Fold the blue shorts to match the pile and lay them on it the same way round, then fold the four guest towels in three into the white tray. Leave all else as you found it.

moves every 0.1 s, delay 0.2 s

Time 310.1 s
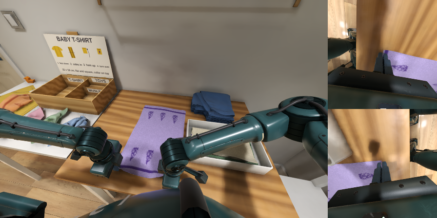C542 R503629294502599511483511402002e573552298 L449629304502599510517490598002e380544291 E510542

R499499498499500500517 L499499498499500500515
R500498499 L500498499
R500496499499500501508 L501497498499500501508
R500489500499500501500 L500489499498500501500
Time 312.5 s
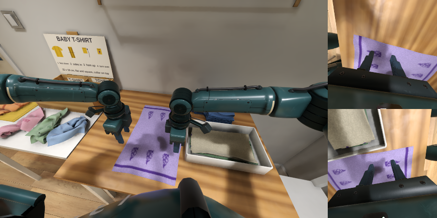C542 R508613318500600500482500402047e579544297 L455613329500600500518500598047e389537301 E510542

R501515501 L502515503
R501514502500501500500 L502515504500502500500
R501514502500501500500 L502514504
R500514502500501500500 L501514504e505504504
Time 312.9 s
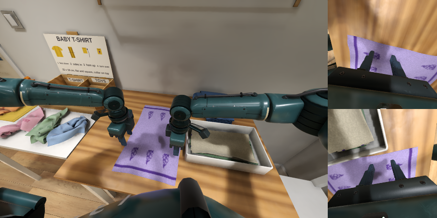C542 R509619319500600500479500402047e578548297 L456619330500600500521500598047e391539303 E510542

R500514502e498505500 L501514503e505503504
R501514503 L501514503e504504504
R501513503 L501514503
R501514503 L500515503
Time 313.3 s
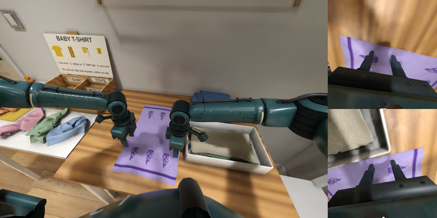C542 R509625320500600500478500402047e577551297 L456625332500600500522500598047e393541305 E510542

R500512504 L500514503
R500508502 L500509501
hold
R501502500500500500497 L500503500500500500497
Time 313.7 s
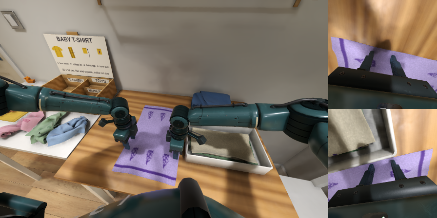C542 R509630322500600500478500402047e576554297 L457631333500600500522500598047e394544306 E510542

hold
hold
hold
hold
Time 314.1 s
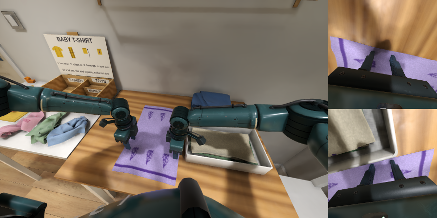C542 R509630322500600500478500402044e577554297 L457631333500600500522500598044e394544306 E510542

R500502500500500500495 L500503500500500500495
hold
hold
hold
R500502500500501500493 L499503500500500499493
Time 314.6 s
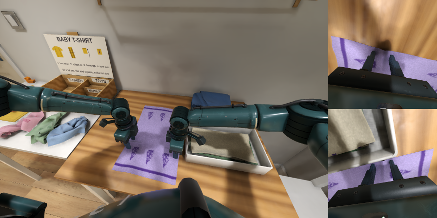C542 R509630322500600501478501402039e577554297 L457631333499600500522500598039e394544306 E510542

hold
hold
hold
R501502500499500500494 L499503500500500500494
